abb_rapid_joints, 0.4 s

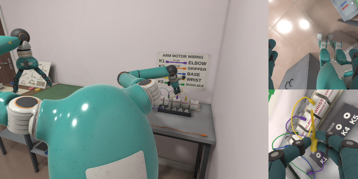R joints 98 17 99 121 -55 -82 76, 342 -641 1007, 35 -50 -79, -88 10 -46, 5, tips 0 -11 144, 12 10 146, -12 12 147. L joints 115 82 -61 112 -58 109 -27, 366 244 1180, 0 0 -100, 0 -100 0, 126, tips 0 75 145, 12 -74 147, -12 -74 147. Torso joints 461. Base. Camera -541 104 1453, 85 -39 -36, -42 -91 -1
T_ROB_R: MoveAbsJ [98.4,16.9,99.4,121.3,-55.0,-81.5,75.6], vmax, fine, tool0;
T_ROB_R: g_MoveTo 5.2;
T_ROB_R: Set_thumb [0.0,-11.3,144.0];
T_ROB_R: Set_index [11.5,10.4,146.4];
T_ROB_R: Set_middle [-11.5,11.5,146.7];
T_ROB_L: MoveAbsJ [114.9,82.5,-60.8,112.4,-58.3,109.0,-26.5], vmax, fine, tool0;
T_ROB_L: g_MoveTo 126.1;
T_ROB_L: Set_thumb [0.0,75.1,145.4];
T_ROB_L: Set_index [11.5,-74.0,146.6];
T_ROB_L: Set_middle [-11.5,-74.0,146.5];
Set_torso [461.0];
Set_base [0.0,0.0,0.0];

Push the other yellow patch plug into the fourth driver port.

T_ROB_R: MoveAbsJ [93.5,19.2,100.4,125.7,-39.2,-86.3,57.3], vmax, fine, tool0;
T_ROB_R: g_MoveTo 0.0;
T_ROB_R: Set_thumb [0.0,9.8,132.6];
T_ROB_R: Set_index [11.5,-7.8,137.9];
T_ROB_R: Set_middle [-11.5,-8.0,137.7];
Set_base [-0.1,-0.2,0.0];
